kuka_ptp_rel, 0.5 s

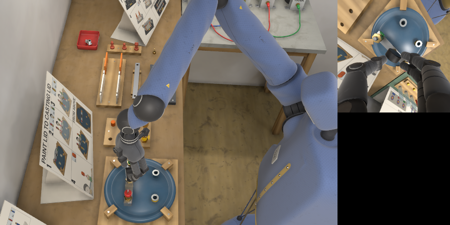R joints 135 9 -118 107 -57 37 44, 656 100 167, 0 0 -100, -81 58 0, 34, tips 0 -29 177, 15 27 178, -15 28 178. Torso joints 499. Base. Camera 467 826 1389, 6 -63 -77, -98 -19 7

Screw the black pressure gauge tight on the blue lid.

PTP_REL {A1 3.32, A2 -2.12, A3 -5.77, A4 1.24, A5 8.24, A6 0.74, A7 -44.23}
GRIP(33.8)
